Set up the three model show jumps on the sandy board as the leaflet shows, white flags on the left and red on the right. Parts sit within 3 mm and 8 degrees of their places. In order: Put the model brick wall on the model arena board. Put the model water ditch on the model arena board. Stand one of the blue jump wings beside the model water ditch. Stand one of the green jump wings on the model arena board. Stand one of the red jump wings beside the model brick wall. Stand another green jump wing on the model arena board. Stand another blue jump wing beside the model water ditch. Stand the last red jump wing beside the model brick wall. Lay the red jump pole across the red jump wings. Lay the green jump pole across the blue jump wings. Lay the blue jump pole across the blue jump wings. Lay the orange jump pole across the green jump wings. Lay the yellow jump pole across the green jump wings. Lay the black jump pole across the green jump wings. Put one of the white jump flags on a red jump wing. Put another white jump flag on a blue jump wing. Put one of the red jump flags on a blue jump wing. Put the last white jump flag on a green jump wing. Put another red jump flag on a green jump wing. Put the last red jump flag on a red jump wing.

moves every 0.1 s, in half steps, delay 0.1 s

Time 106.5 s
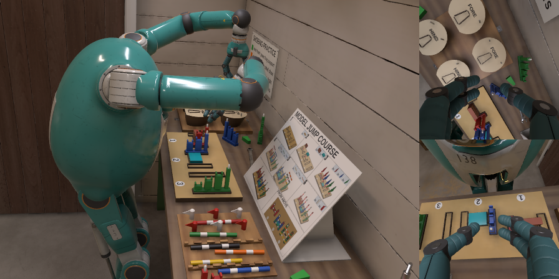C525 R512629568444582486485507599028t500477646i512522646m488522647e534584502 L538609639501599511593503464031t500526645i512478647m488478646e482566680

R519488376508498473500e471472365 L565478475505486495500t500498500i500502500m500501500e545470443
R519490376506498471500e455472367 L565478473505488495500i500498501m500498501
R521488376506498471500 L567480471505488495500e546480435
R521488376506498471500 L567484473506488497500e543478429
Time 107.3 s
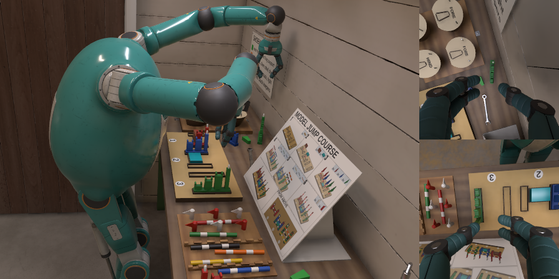C525 R523624513485599497485501599028t500477646i512522646m488522647e508572444 L567602627503598520598501483028t500523645i512478647m488478647e502557652

R515498401503500481500 L508550499
R512504428500500488500 L500552502
R508510454499500494500 L498542502
R505510477500500498500 L500530500
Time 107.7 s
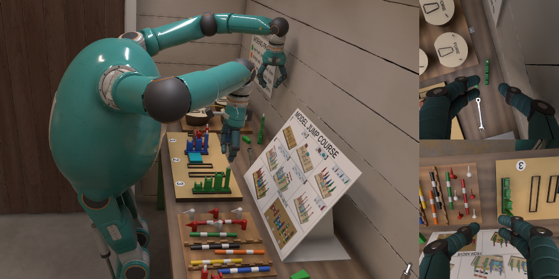C525 R526624492499600500484500599028t500477646i512522646m488522647e484566430 L571612626504598521599500484028t500523645i512478647m488478647e504562651

L500522500
L500510500
hold
L500500500
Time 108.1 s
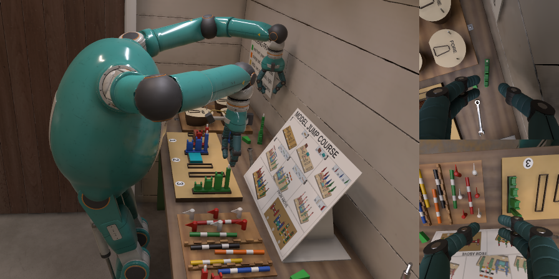C525 R527625489500600500484500599028t500477646i512522646m488522647e482565429 L571617626504598521599500484028t500523645i512478647m488478647e505564652

hold
L500504500
L498522500
L496546503
L496566503
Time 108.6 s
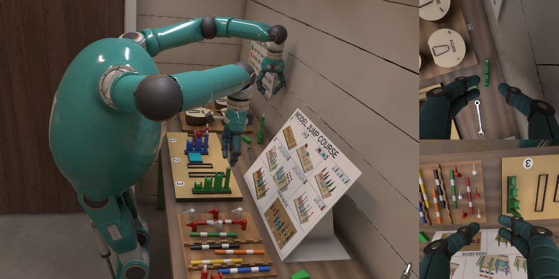C525 R527625489500600500484500599028t500477646i512522646m488522647e482565429 L571619626504598521599500484028t500523645i512478647m488478647e505565653

L496578503
L496584501
L496584501498498500500
L498582500
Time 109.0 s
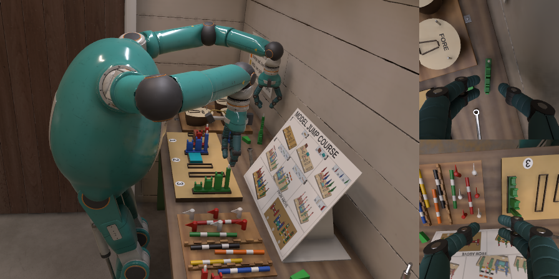C525 R527625489500600500484500599028t500477646i512522646m488522647e482565429 L570635627504598521599500484028t500523645i512478647m488478647e505573655

L500582500
L500580500
L500574500
L502556500
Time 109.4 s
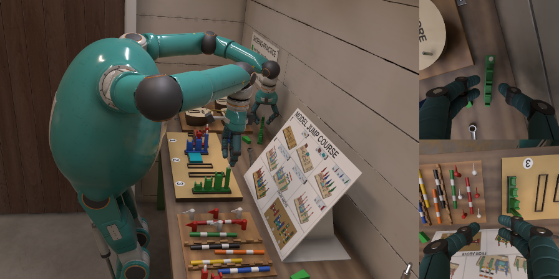C525 R527625489500600500484500599028t500477646i512522646m488522647e482565429 L569653627503598520599500484028t500523645i512478647m488478647e506582655

L500538500
L500518500
hold
hold
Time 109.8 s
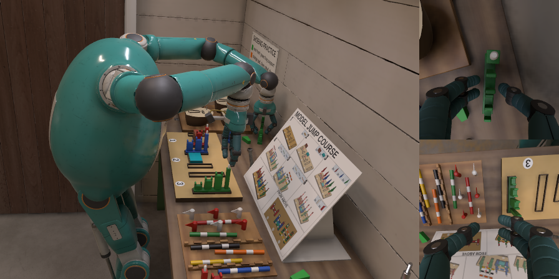C525 R527625489500600500484500599028t500477646i512522646m488522647e482565429 L569662627503598520599500484028t500523645i512478647m488478647e507587654

hold
Lt500495500i500505500m500505500
hold
Li500505500m500505500
Lt500495500i500505500m500505500
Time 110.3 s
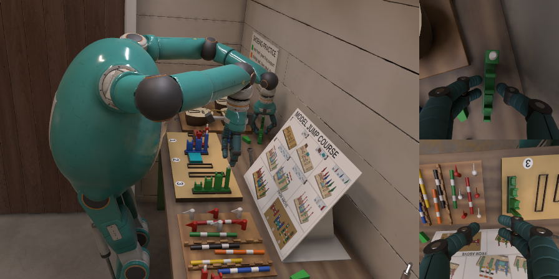C525 R527625489500600500484500599028t500477646i512522646m488522647e482565429 L570662627503598520599500484020t500519645i512482647m488482647e507587654

Lt500495500i500505500m500505500
Li500505500m500505500
Lt500495500i500505500m500505500
Lt500495500i500505500m500505500
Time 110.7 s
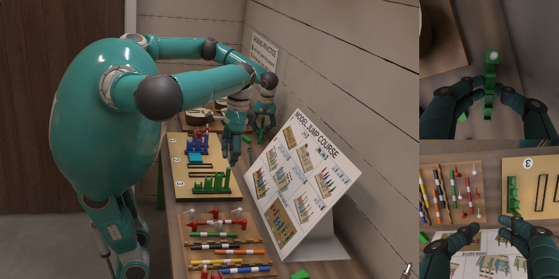C525 R527625489500600500484500599028t500477646i512522646m488522647e482565429 L570662627503598520599500484011t500514645i512487647m488487647e507587654

Lt500501500i500503500m500501500
Lt500495498i500504498m500504498
Lt500489495i500508496m500509496
Lt500484493i500511495m500511495
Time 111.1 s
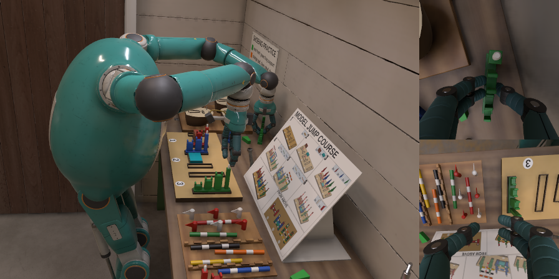C525 R527625489500600500484500599028t500477646i512522646m488522647e482565429 L570662627503598520599500484008t500514646i512489647m488488647e507587654

L500486500500502500500t500485493
L498460498t500485493i500511495m500512495
L490434485500508500500
L477418463498518502500
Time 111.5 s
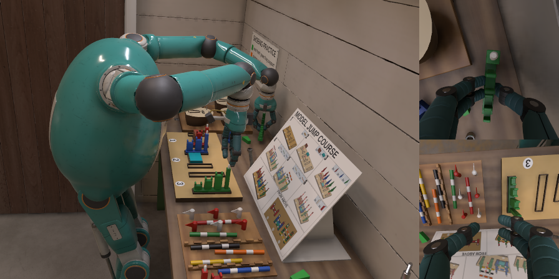C525 R527625489500600500484500599028t500477646i512522646m488522647e482565429 L569656626504598520599500483006t500512645i512489646m488489646e506585655

R500500500 L461426437498526502500
L448452414498532502500e501462490
L440476401498536502500
L439490397498536502500
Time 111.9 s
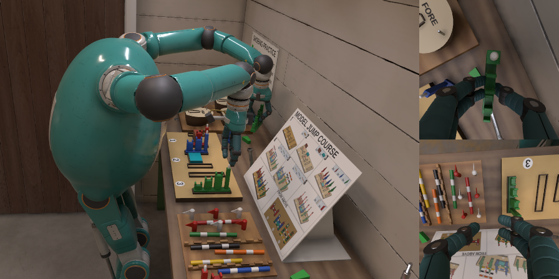C525 R527625489500600500484500599028t500477646i512522646m488522647e482565429 L560643611507598518593500462006t500512645i512489646m488489646e506576655

L437498396498538502500
L437500398498540500500
L437500398498542500500
L437500398498542502500
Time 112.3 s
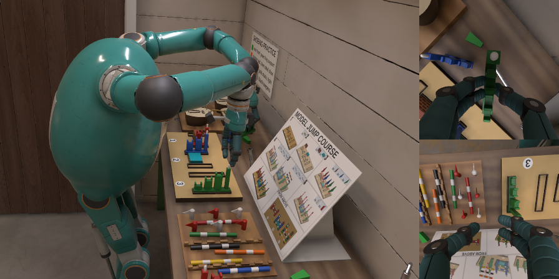C525 R527625489500600500484500599028t500477646i512522646m488522647e482565429 L546642588511598514577500437006t500512645i512489646m488489646e509574648

L439500397498540500500
L439500397500540498500
L437500398500540500500
L437500398500540500500
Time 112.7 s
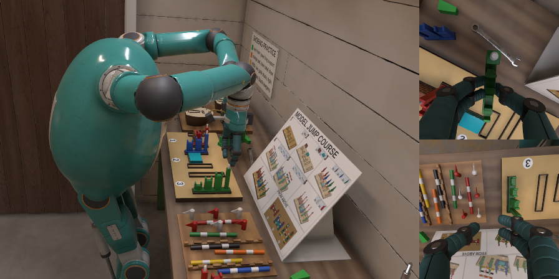C525 R527625489500600500484500599028t500477646i512522646m488522647e482565429 L533642565515598510554500416006t500512645i512489646m488489646e513574634

L437502398500536498500
L437508398502534498500
L442520405502530498500
L453536420500524498500
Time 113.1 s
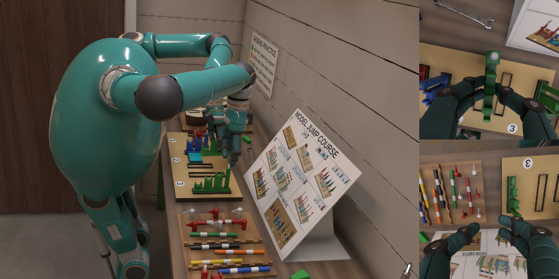C525 R527625489500600500484500599028t500477646i512522646m488522647e482565429 L519644542519598506529501404006t500512645i512489646m488489646e514574614

L468546446500518498500
L485546476500512500500
L495532493
hold
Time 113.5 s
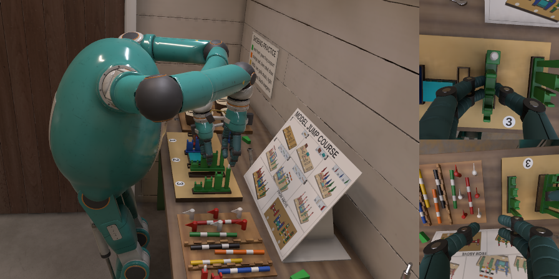C525 R527625489500600500484500599028t500477646i512522646m488522647e482565429 L514653532520598505517501401006t500512645i512489646m488489646e513579602

L500502500
hold
hold
L502500500500498502500
L502500498501496508500
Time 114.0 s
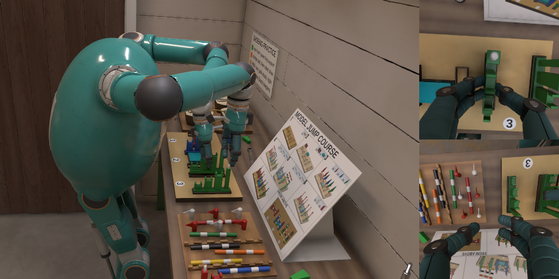C525 R527625489500600500484500599028t500477646i512522646m488522647e482565429 L513654532520598504517501401006t500512645i512489646m488489646e513580601

L501504496501496510500
L502508498501498506500
L502508500
L504506501
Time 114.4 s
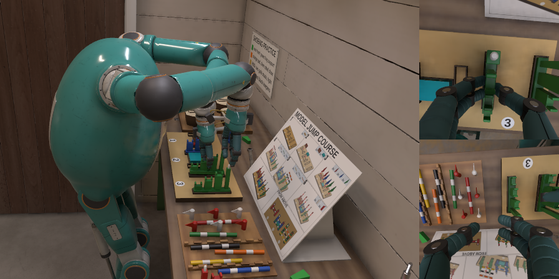C525 R527625489500600500484500599028t500477646i512522646m488522647e482565429 L514655531515599505520502402006t500512645i512489646m488489646e513582601

L504504501500500498500
L500506500501500494500
L498508500501500492500
L498508500
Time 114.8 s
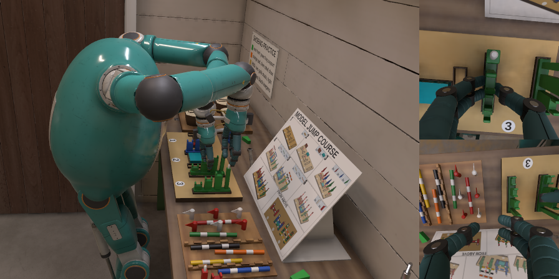C525 R527625489500600500484500599028t500477646i512522646m488522647e482565429 L514656531517598506520502402006t500512645i512489646m488489646e513582600

L498506500502500498500
hold
hold
L500504500t500493497i500505498m500506498
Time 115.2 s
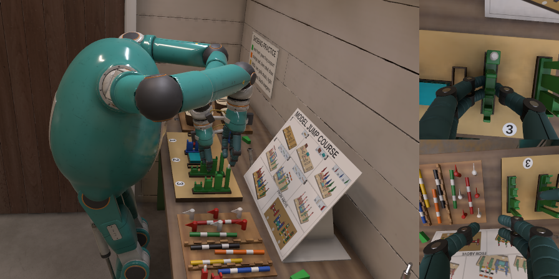C525 R527625489500600500484500599028t500477646i512522646m488522647e482565429 L514657531519598506520503402006t500512645i512489646m488489646e513582599

Lt500501500i500501500m500501500
Lt500502500i500499500m500499500
L500506500t500503500i500497500m500497500
Lt500503500i500496500m500496500
L500498500t500508500i500491500m500492500
L500474500m500492500
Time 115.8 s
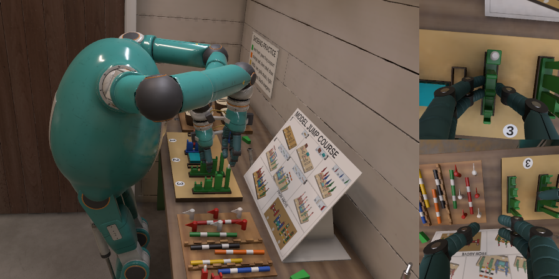C525 R527625489500600500484500599028t500477646i512522646m488522647e482565429 L514658531519598507519503402012t500516645i512487646m488486647e513583599

L500446500i500493500
L500416500
L501400508498496500500
L509420539496480501500
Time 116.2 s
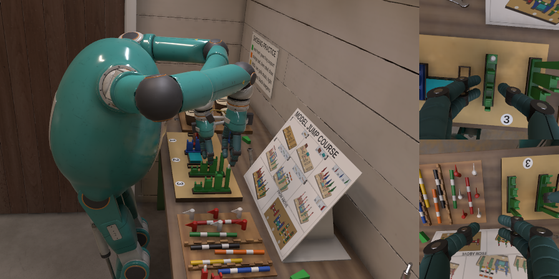C525 R527625489500600500484500599028t500477646i512522646m488522647e482565429 L514647531519598506520502402027t500523645i512479647m488479647e513576601

L518452574492462501500
L523480594488448504500e506486598
L526494599488438504500
L526502597488432504500
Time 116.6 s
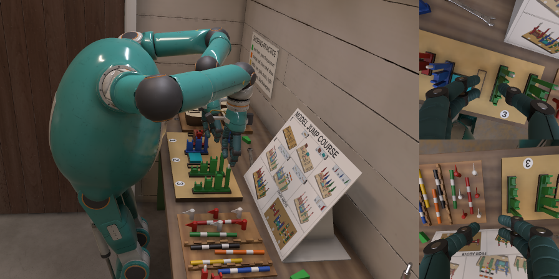C525 R527625489500600500484500599028t500477646i512522646m488522647e482565429 L517635545517598505544497410027t500523645i512478647m488478647e513569616

L523504592488430504500
L523504590489428506500
L523502590491426505500
L523502590491426505500
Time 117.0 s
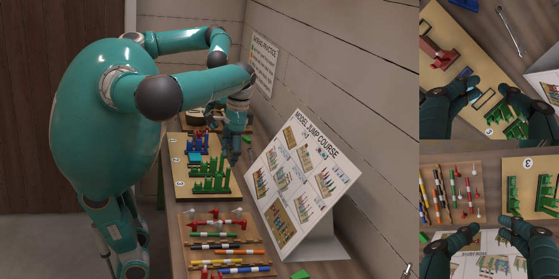C525 R527625489500600500484500599028t500477646i512522646m488522647e482565429 L522635566512599503584492446027t500523645i512478647m488478647e511571638

L523504590491426505500
L524504589493426507500
L525504591495428507500
L525504593495430505500
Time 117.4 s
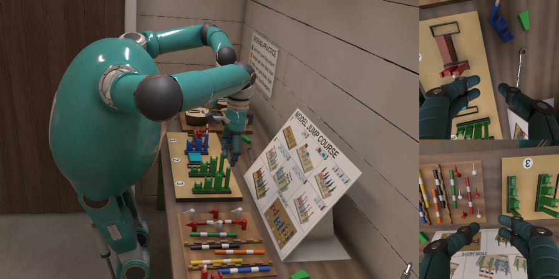C525 R527625489500600500484500599028t500477646i512522646m488522647e482565429 L527636586506600501600494500027t500523645i512478647m488478647e504572657

L523506594497434505500e454496563
L522508588497444506500
L521510576499456504500
L514514555500470502500
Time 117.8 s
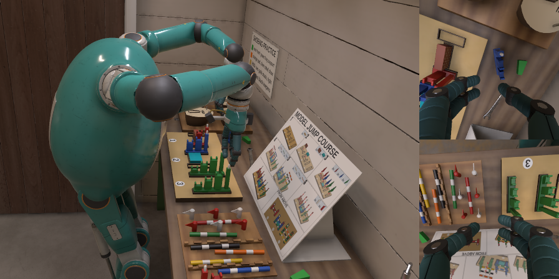C525 R527625489500600500484500599028t500477646i512522646m488522647e482565429 L532637606502600500588499548027t500523645i512478647m488478647e494573671

L509516535500482502500
L504510518500492502500
hold
hold
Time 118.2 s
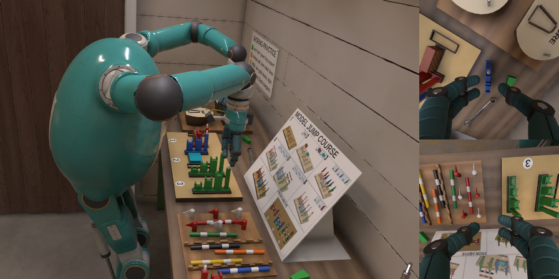C525 R527625489500600500484500599028t500477646i512522646m488522647e482565429 L534640615500600500579500562027t500523645i512478647m488478647e490574675

hold
L498522500
L494546503
L496564503500498500500
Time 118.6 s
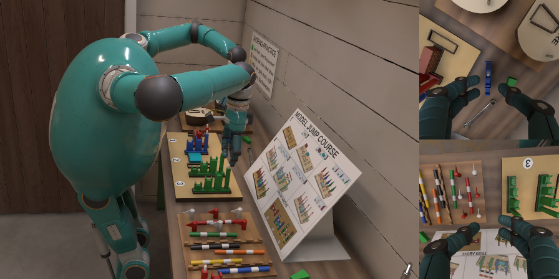C525 R527625489500600500484500599028t500477646i512522646m488522647e482565429 L534643615500600500579500561027t500523645i512478647m488478647e490575676

L500570500
L500558500
L500538500
L500520500
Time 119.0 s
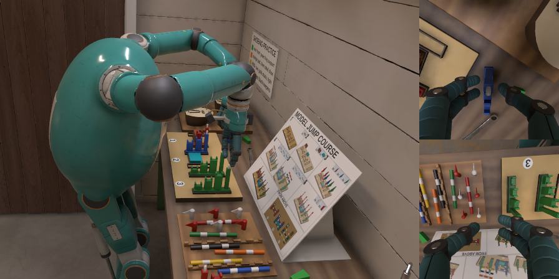C525 R527625489500600500484500599028t500477646i512522646m488522647e482565429 L533657616500600500578500562027t500523645i512478647m488478647e491582676

hold
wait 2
Lt500495500i500505500m500505500
hold
Li500505500m500505500
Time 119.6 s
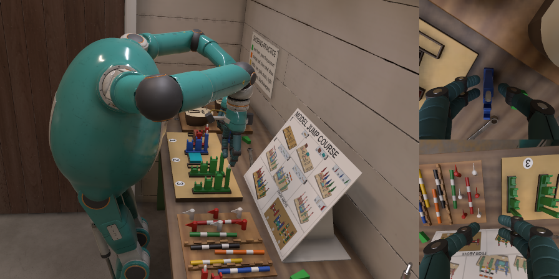C525 R527625489500600500484500599028t500477646i512522646m488522647e482565429 L533658616500600500578500562026t500522645i512478647m488479647e492584675

Lt500495500i500505500m500505500
Lt500496500i500505500m500505500
Lt500496500i500505500m500505500
Lt500495500i500505500m500505500
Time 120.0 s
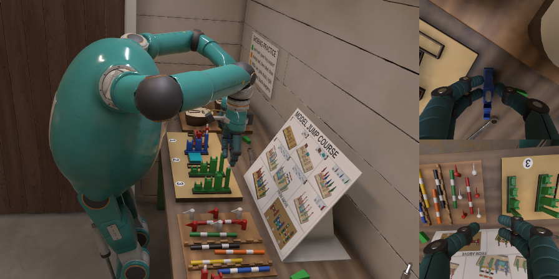C525 R527625489500600500484500599028t500477646i512522646m488522647e482565429 L533658616500600500578500562014t500516645i512485647m488485647e492584675

Li500505500m500505500
Lt500501500i500505500m500503500
Lt500497499i500503499m500503499
Lt500491496i500506497m500507497
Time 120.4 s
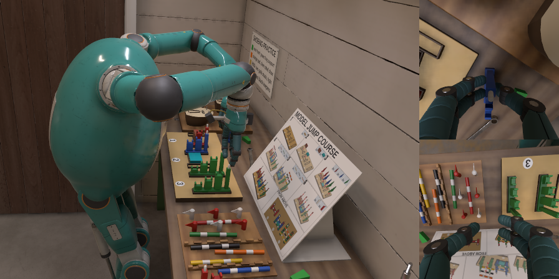C525 R527625489500600500484500599028t500477646i512522646m488522647e482565429 L533658616500600500578500562008t500514646i512489647m488489647e492584675

Lt500484493i500509495m500510495
L497490496500504500500t500484493i500510495m500510495
L496470486500510500500i500511495m500511495
L489460463500524498500e514474484
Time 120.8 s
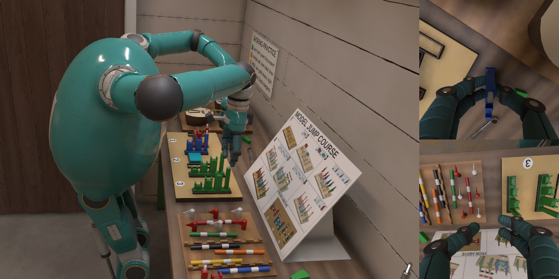C525 R527625489500600500484500599028t500477646i512522646m488522647e482565429 L533657615500600500579500561005t500512645i512490646m488490646e492583675

L479468432500546500500
L476482414502564500500
L481486408502574500500
L487490409500578500500
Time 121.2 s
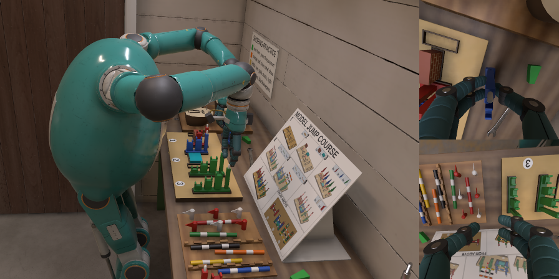C525 R527625489500600500484500599028t500477646i512522646m488522647e482565429 L530651602500600500594500533005t500512645i512490646m488490646e497580669

L494490412500580500500
L496490412500580500500
L498490411500582500500
L492490414500582500500
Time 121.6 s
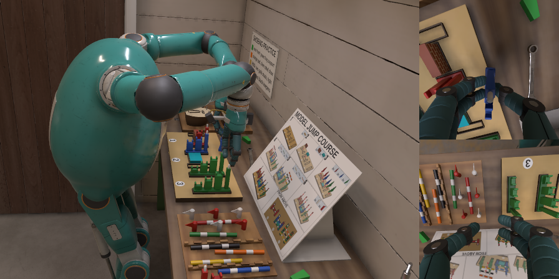C525 R527625489500600500484500599028t500477646i512522646m488522647e482565429 L528648582500600501596500473005t500512645i512490646m488490646e507580653

L480490414500582500500e524492424
L468490416500580498500
L458492419500578498500
L451496424500570500500
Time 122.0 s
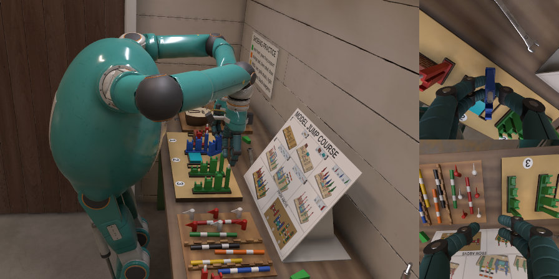C525 R527625489500600500484500599028t500477646i512522646m488522647e482565429 L524646563501600501562500422005t500512645i512490646m488490646e513579636

L452498430500560500500
L462508445500544500500
L477520467500526500500
L488520486
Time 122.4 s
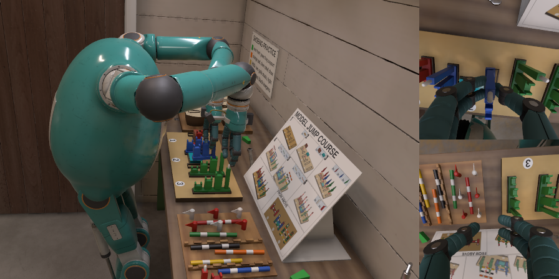C525 R527625489500600500484500599028t500477646i512522646m488522647e482565429 L514646548501600501521501402005t500511645i512490646m488490646e515580622

L495510497498502500500
hold
L500500502500500500500
L500500500
